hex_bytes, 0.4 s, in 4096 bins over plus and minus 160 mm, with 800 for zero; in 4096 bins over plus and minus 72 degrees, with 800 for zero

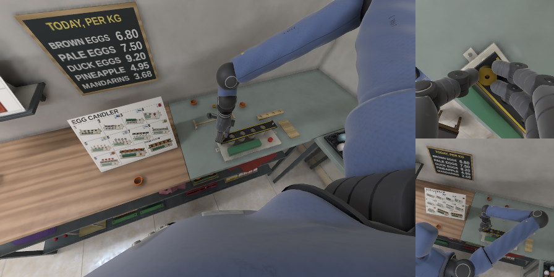R 75 687 465, 0 100 0, 41 0 91, 16, tips 0 -19 176, 15 19 178, -15 19 178. Base. Head -14 56. Camera 786, 0 83 55, 100 0 0

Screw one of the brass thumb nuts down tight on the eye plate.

822809804802804C78FF880082C7EA8007DA7EE8007E37F0800800800800800
